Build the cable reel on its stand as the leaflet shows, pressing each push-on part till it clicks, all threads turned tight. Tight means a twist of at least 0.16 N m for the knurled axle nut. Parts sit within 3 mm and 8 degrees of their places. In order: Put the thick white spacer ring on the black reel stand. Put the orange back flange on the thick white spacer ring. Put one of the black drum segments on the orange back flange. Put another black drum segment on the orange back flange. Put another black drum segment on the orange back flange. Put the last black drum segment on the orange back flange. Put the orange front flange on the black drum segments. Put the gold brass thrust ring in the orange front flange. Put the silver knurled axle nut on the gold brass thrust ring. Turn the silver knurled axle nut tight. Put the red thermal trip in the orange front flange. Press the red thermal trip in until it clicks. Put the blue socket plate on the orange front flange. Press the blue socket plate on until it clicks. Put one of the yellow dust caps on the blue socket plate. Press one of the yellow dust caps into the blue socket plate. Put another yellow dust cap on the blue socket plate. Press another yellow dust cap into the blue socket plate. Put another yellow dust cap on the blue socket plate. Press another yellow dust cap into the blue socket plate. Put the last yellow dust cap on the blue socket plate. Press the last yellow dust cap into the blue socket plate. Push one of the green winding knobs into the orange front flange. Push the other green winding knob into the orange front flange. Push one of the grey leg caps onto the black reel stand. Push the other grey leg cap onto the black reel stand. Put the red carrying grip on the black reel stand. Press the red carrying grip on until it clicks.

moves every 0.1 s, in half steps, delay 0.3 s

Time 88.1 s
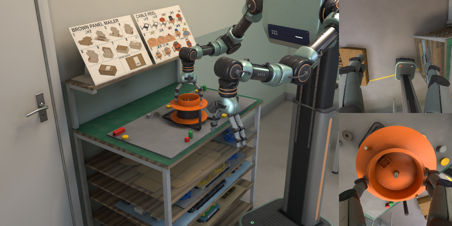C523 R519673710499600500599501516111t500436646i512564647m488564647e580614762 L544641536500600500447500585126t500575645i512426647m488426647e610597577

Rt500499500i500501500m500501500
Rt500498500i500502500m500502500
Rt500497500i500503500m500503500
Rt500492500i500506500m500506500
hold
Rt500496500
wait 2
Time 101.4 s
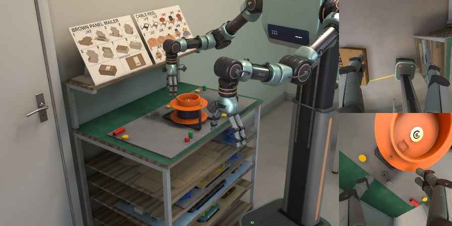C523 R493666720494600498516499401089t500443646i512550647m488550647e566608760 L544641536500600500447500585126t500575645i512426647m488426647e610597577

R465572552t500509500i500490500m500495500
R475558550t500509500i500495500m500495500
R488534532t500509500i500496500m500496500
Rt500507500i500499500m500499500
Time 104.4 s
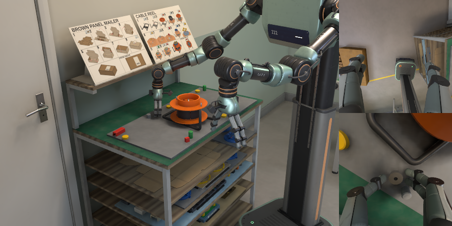C523 R475701730493600499512500401035t500474646i512526647m488526647e553612734 L544641536500600500447500585126t500575645i512426647m488426647e611598577

Rt500511497i500492498m500490498
Ri500492498m500490497
Rt500511496
Rt500513496i500491498m500489497
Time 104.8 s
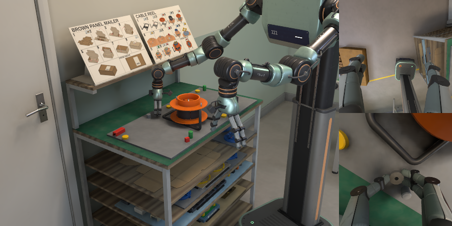C523 R475701730493600499512500401023t500480644i512520645m488521646e553612734 L544641536500600500447500585126t500575645i512426647m488426647e611598577

hold
R504492500500498500500t500514495i500490497m500488497
R508464498500486500500
R514432496500470500500m500488496
R524404492500446500500
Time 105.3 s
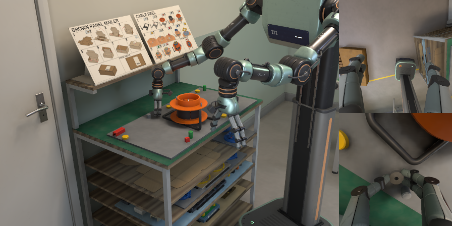C523 R475701730493600499512500401023t500480645i512520646m488521646e553612734 L544641536500600500447500585126t500575645i512426647m488426647e611598577

R532390486498426500500
R542386483498416500500
R550392477500410500500
R566410469500406500500
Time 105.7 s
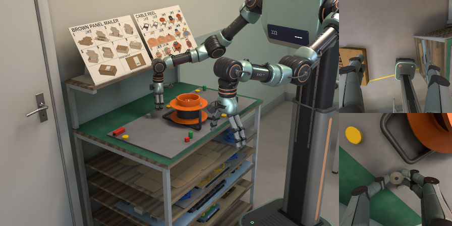C523 R477689729494600498532500405023t500480645i512520646m488520646e559613743 L543641536500600500447500585126t500575645i512426647m488426647e611598577

R582432463500404498500
R597460457498408498500
R605480451498412498500
R609492449500416498500
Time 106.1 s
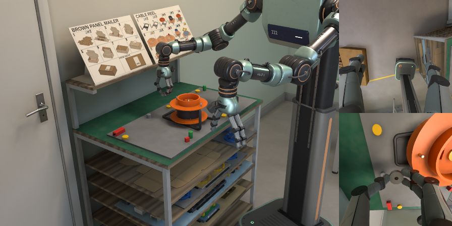C523 R488668724495600494583501444023t500480645i512519646m488520646e564606759 L544641536500600500447500585126t500575645i512426647m488426647e611597577

R599498453500424498500
R570514467498440498500
R540528481498460500500
R516522492500480500500
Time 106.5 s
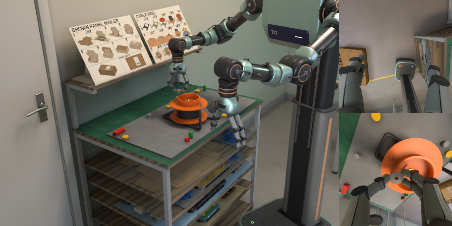C523 R509663715501600494600500505023t500480645i512519646m488520646e570602769 L544641536500600500447500585126t500575645i512426647m488426647e611597577

R508508498
hold
hold
hold
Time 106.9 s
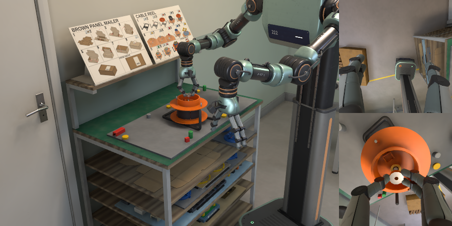C523 R519667710503600494593500537023t500480645i512519646m488520646e576607768 L544641536500600500447500585126t500575645i512426647m488426647e610597577

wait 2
R502498502
hold
R502498500
R502498500
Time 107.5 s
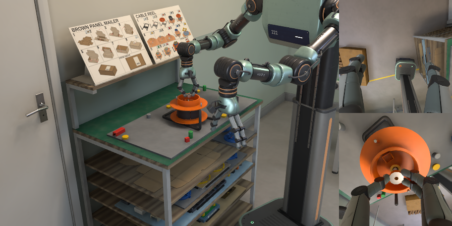C523 R519667710503600494593499537023t500480645i512519646m488520646e576607767 L544641536500600500447500585126t500575645i512426647m488426647e610597577

hold
R502498500
R502508500500500498500
R500520502502500496500
R500526502
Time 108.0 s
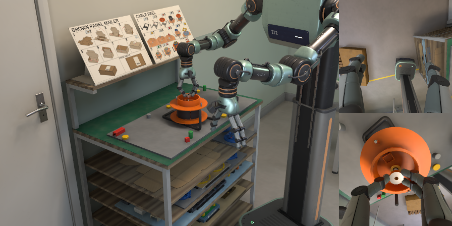C523 R519667710503600494593499537023t500480645i512519646m488520646e576607767 L544641536500600500447500585126t500575645i512426647m488426647e610597577

R502522500
R504510498
R504502500
hold
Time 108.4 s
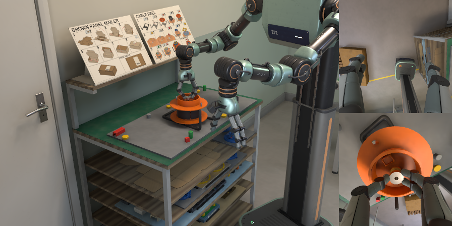C523 R518671710505600495593497537023t500480645i512519646m488520646e577611764 L544641536500600500447500585126t500575645i512426647m488426647e610597577

hold
R504500502500546500500
R504500502500592500500
R504500502500612500500
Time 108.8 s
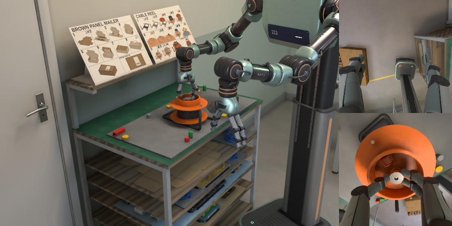C523 R518673710505600495593497537022t500480645i512519646m488520646e578612763 L544641536500600500447500585126t500575645i512426647m488426647e610597577

R506500502500616500500
R506500502500618500500
R506500500500614500500
R506500500500614500500
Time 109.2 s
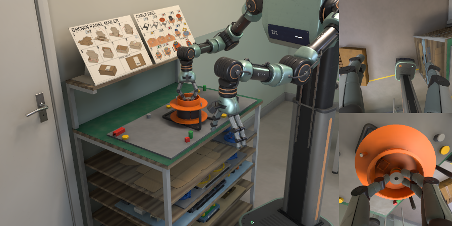C523 R518673710502600493599497487022t500480645i512519646m488520646e578610766 L544641536500600500447500585126t500575645i512426647m488426647e610597577

R506500500500618500500
R506500498500618500500
R504500498500620500500
R504500498500620500500
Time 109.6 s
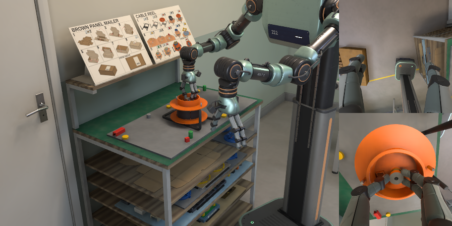C523 R519673711496600494557497418022t500480645i512519646m488520646e580609768 L544641536500600500447500585126t500575645i512426647m488426647e610597577

R504500498500622500500
R502500498500622500500
R502500498500620500500
R502500498500622500500
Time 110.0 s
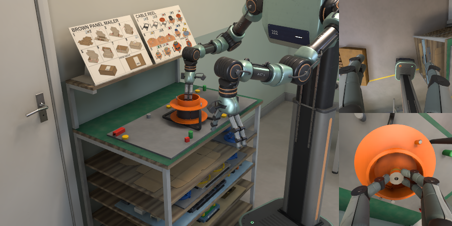C523 R519673710493600499477497403022t500480645i512519646m488520646e582612765 L544641536500600500447500585126t500575645i512426647m488426647e610597577

R500500498500624500500
R500500498500622500500
R500500498500620500500
R500500500500620500500
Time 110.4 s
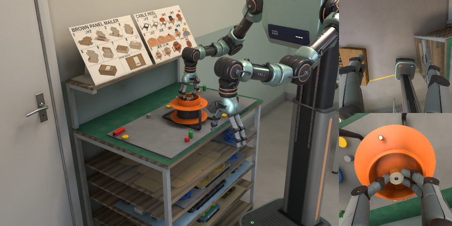C523 R519673710495600504411497455022t500480645i512519646m488520646e582616760 L544641536500600500447500585126t500575645i512426647m488426647e610597577

R498500500500622500500
R498500500500620500500
R500500502500622500500
R500500502500622500500
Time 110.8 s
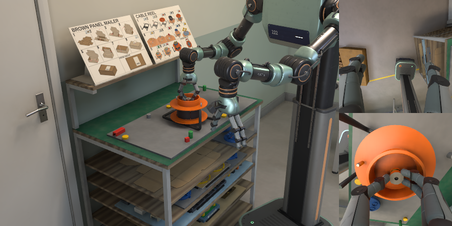C523 R519673709500600506408498539022t500480645i512519646m488520646e581618756 L544641536500600500447500585126t500575645i512426647m488426647e610597577

R500500502500622500500
R500500504500622500500
R500500504500620500500
R502500504500590500500
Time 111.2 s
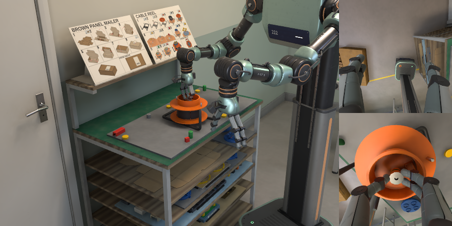C523 R519673709505600504470498595022t500480645i512519646m488520646e579618756 L544641536500600500447500585126t500575645i512426647m488426647e610597577

R502500502500546500500
hold
hold
Rt500511496i500493498m500491497
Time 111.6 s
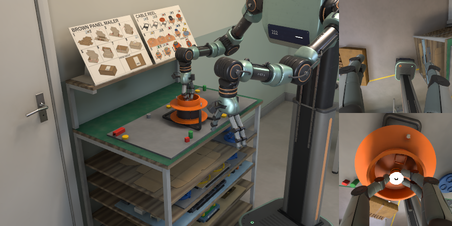C523 R518673710507600499546497589022t500480645i512519646m488520646e578615759 L544641536500600500447500585126t500575645i512426647m488426647e610597577

Rt500504499i500497499m500497499
Rt500499500i500501500m500501500
Rt500498500i500502500m500502500
Rt500497500i500503500m500503500
Ri500503500
Rt500498500m500502500
Rt500498500i500502500
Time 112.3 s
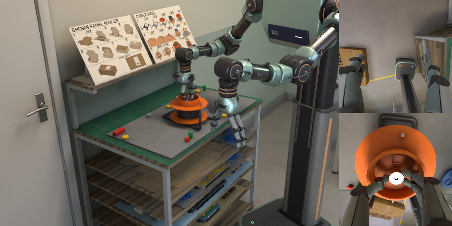C523 R518673710507600499552497586026t500478645i512521646m488522646e578615759 L544641536500600500447500585126t500575645i512426647m488426647e610597577

R504498500500492502500t500498500
R506496500500454508500t500498500i500502500
R508494500498412512500m500501500
R506496500498390510500
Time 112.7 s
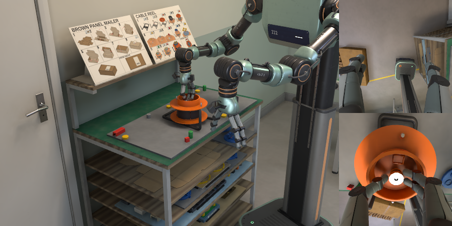C523 R518673710507600499551497586032t500475645i512524646m488525646e578615759 L544641536500600500447500585126t500575645i512426647m488426647e610597577

R504498500498386506500
R504498500500386502500
R504496500500386500500
R502498500500382500500
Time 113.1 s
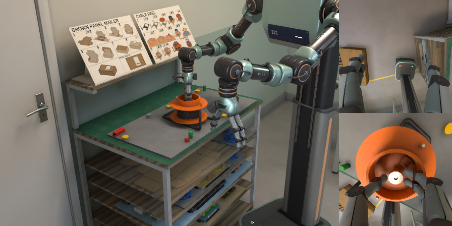C523 R519673710500600500490500600034t500474645i512525646m488525646e580614761 L544641536500600500447500585126t500575645i512426647m488426647e610597577

R502498500500384500500
R504498500500382500500
R504496502500384500500
R504498502500384502500
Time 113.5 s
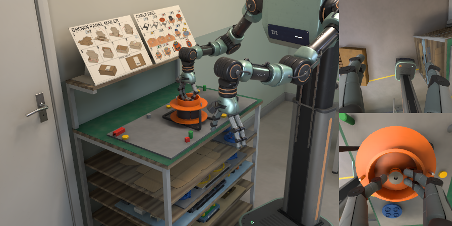C523 R519673710500600500420500560035t500474645i512525646m488525646e580614762 L544641536500600500447500585126t500575645i512426647m488426647e610597577

R502498502500382502500
R502498502500382500500
R502498502500382500500
R502498500500382500500
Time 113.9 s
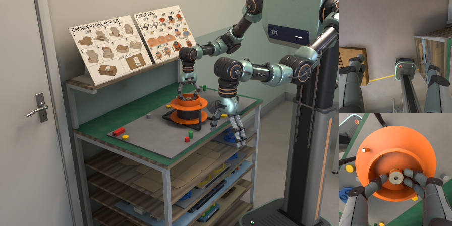C523 R519673710500600500402500480035t500474645i512525646m488525646e580614762 L544641536500600500447500585126t500575645i512426647m488426647e610597577

R502498500500384500500
R502498500500386500500
R502496500500382500500
R502496500500382500500
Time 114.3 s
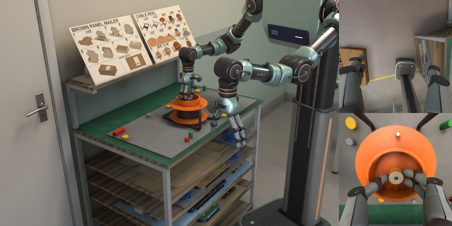C523 R519673710500600500450500414035t500474645i512525646m488525646e580614762 L544641536500600500447500585126t500575645i512426647m488426647e610597577

R500498500500384500500
R500498500500386500500
R502498498500384502500
R502498498500384502500
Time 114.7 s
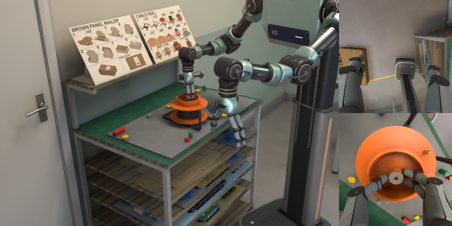C523 R519673710500600500532500405035t500474645i512525646m488525646e580614762 L544641536500600500447500585126t500575645i512426647m488426647e610597577

R504498500500390500500t500503500i500497500m500497500
R502496500500430500500t500504500m500496500
Ri500496501
R502498500500496500500t500504501i500497501m500496501
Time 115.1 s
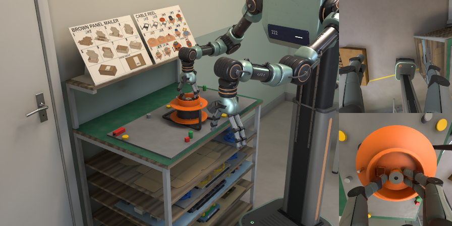C523 R518673710500600500592500460035t500474645i512525646m488525646e580614762 L544641536500600500447500585126t500575645i512426647m488426647e610597577

Rt500503500i500496500m500496500
Rt500503499i500498499m500498499
Rt500509497i500494498m500494498
Rt500514494i500490496m500490496
R504498500500508500500t500515494i500489496m500489496
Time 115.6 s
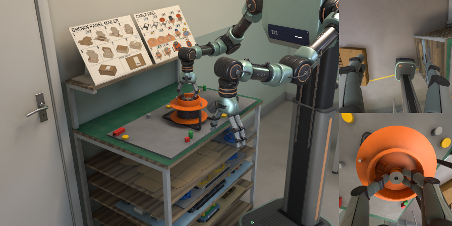C523 R518673710500600500598500480025t500478645i512521646m488521646e579614761 L544641536500600500447500585126t500575645i512426647m488426647e610597577

R504498500500546500500t500515494i500488496m500488496
R504496502500590500500i500489497
R504496502500612500500
R504496500500618500500
R504496500500616500500
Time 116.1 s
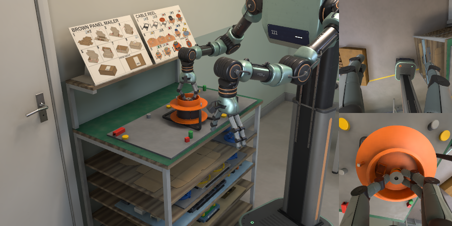C523 R518673710501600500591499460023t500480645i512520646m488520646e580614761 L544641536500600500447500585126t500575645i512426647m488426647e610597577

R504498500500618500500
R504498500500614500500
R504496500500618500500
R504496498500616500500
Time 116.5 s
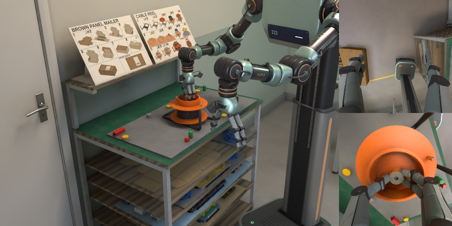C523 R519673710500600499531499405023t500480645i512520646m488520646e580614762 L544641536500600500447500585126t500575645i512426647m488426647e610597577

R504498498500616500500
R502498498500618500500
R502496500500618500500
R502496500500616500500
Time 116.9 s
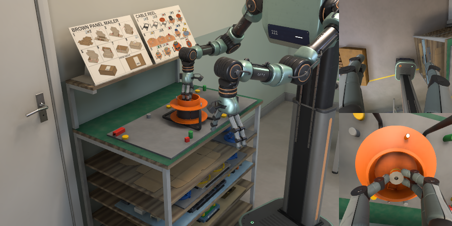C523 R519673710500600499450500414023t500480645i512520646m488520646e580613762 L544641536500600500447500585126t500575645i512426647m488426647e610597577

R502498498500616500500
R502498498500618500500
R502498500500616500500
R500498500500616500500
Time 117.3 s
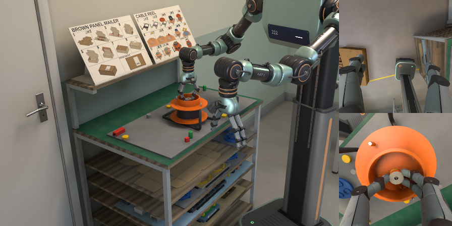C523 R519673710500600499402500481023t500480645i512520646m488520646e580614762 L544641536500600500447500585126t500575645i512426647m488426647e610597577

R500498500500616498500
R500498500500618498500
R500498500500618500500
R502498502500616500500
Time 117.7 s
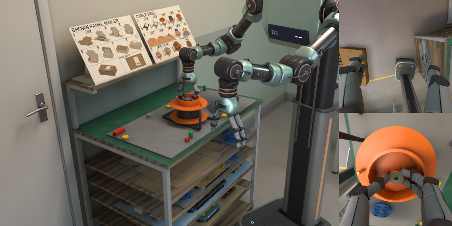C523 R519673710500600500420500560023t500480645i512519646m488520646e580614762 L544641536500600500447500585126t500575645i512426647m488426647e610597577

R502498502500616500500
R502498502502616500500
R502498502502608500500
R502498502500572500500
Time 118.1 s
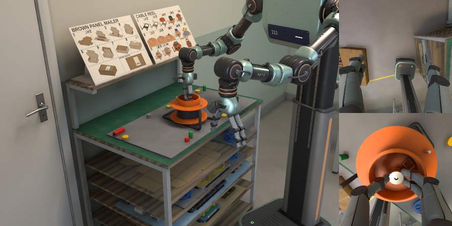C523 R519673710500600499492501600023t500480645i512519646m488520646e580614761 L544641536500600500447500585126t500575645i512426647m488426647e610597577

hold
hold
hold
Rt500508498i500495499m500494499
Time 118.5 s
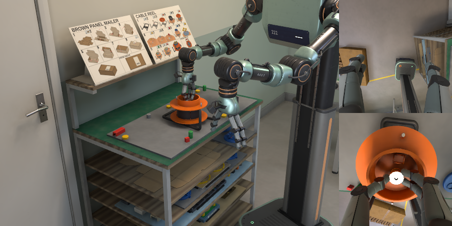C523 R519673710500600500552500586023t500480645i512519646m488520646e580615761 L544641536500600500447500585126t500575645i512426647m488426647e611597577

Rt500499500i500499500m500499500
Rt500499500i500501500m500501500
Rt500498500i500503500m500503500
R502498500t500498500i500504500m500504500
hold
Rm500501500
Rt500499500i500501500m500501500
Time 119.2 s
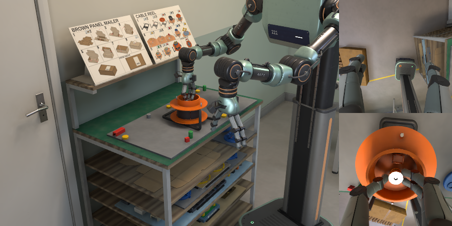C523 R519673710500600500552500586028t500477645i512521646m488522646e580614761 L544641536500600500447500585126t500575645i512426647m488426647e610597577

R504496500500476500500t500498500i500501500
R504496500500430500500i500501500m500501500
R504498500500396500500i500501500m500501500
R504498500500386500500i500501500
R504498500500384500500
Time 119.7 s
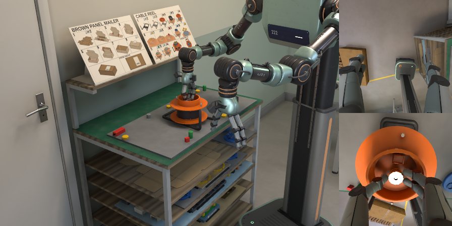C523 R519673710500600500546500589032t500475645i512524646m488524646e580614761 L544641536500600500447500585126t500575645i512426647m488426647e610597577

R504498500500384502500
R504498500498384502500
R504496500500382500500
R502496502500382500500
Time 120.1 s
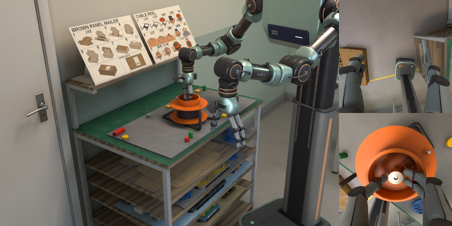C523 R519673710500600500470500595034t500474645i512525646m488525646e580615761 L544641536500600500447500585126t500575645i512426647m488426647e610597577

R502498500500384500500
R502498502500382500500
R502498500500384500500
R502498502500382500500
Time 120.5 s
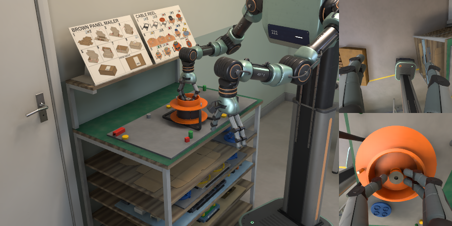C523 R519673710500600500409500541034t500474645i512525646m488525646e580614762 L544641536500600500447500585126t500575645i512426647m488426647e610597577

R502498502500384500500
R502498502500384502500
R502498500500384502500
R502498500500382500500
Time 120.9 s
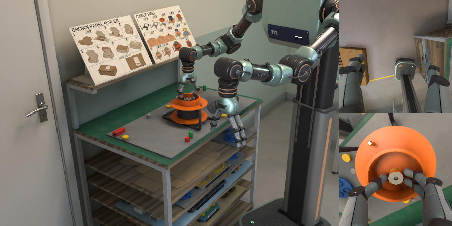C523 R519673710500600500409500459034t500474645i512525646m488525646e580614762 L544641536500600500447500585126t500575645i512426647m488426647e610597577

R502496500500386500500
R502496500500384500500
R502498500500380500500
R502498500500384500500
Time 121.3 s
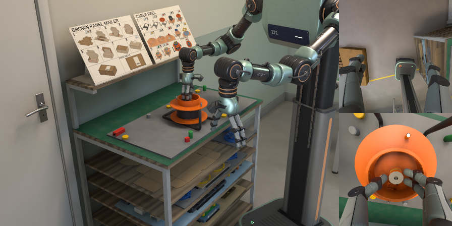C523 R519673710500600500470500404034t500474645i512525646m488525646e580614762 L544641536500600500447500585126t500575645i512426647m488426647e610597577

R502498500500384500500
R502498500500384500500
R502498498500384502500
R502498498500408502500t500505500i500495500m500496500
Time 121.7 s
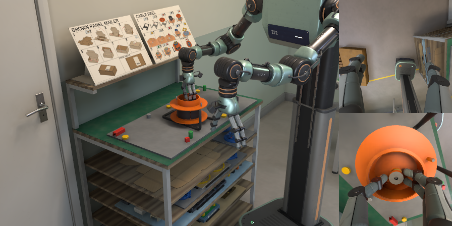C523 R519673710500600500552500414034t500474645i512525646m488525646e580614762 L544641536500600500447500585126t500575645i512426647m488426647e610597577

R502498500500454500500
R502496500500486500500t500505500i500495500m500496500
Rt500501500i500499500m500499500
Rt500506498i500496499m500496499
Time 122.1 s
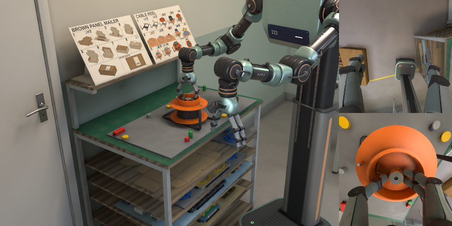C523 R518673710500600500597500475033t500475645i512524646m488524646e580614762 L544641536500600500447500585126t500575645i512426647m488426647e610597577

Rt500512496i500491497m500492498
Rt500516494i500488496m500488496
Ri500488496
R504498500500526500500t500515494i500487496m500488496
R504498500500570500500
R504496500500604500500
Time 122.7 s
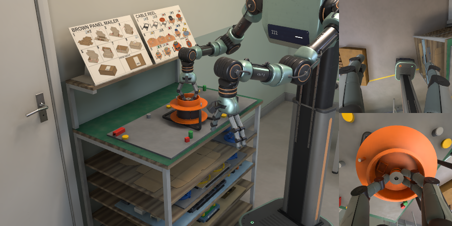C523 R518673710500600500598500481024t500480645i512520646m488521646e580614761 L544641536500600500447500585126t500575645i512426647m488426647e610597577

R504496500500612500500
R504498500500618500500
R504496500500618500500
R504496500500618500500
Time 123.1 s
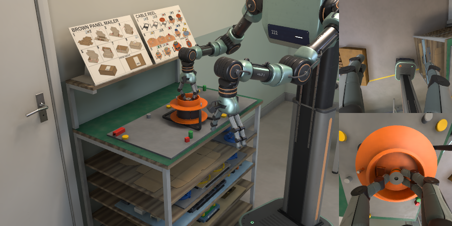C523 R518673710500600500582500442023t500480645i512520646m488520646e580614762 L544641536500600500447500585126t500575645i512426647m488426647e610597577

R504498500500616500500
R502498500500616500500
R502496500500618500500
R502496500500616500500
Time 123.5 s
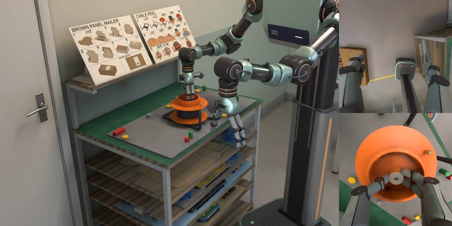C523 R519673710500600500511500401023t500480645i512520646m488520646e580614762 L544641536500600500447500585126t500575645i512426647m488426647e610597577

R502498500500616500500
R502498500500616500500
R502496500500618500500
R502498500500618500500
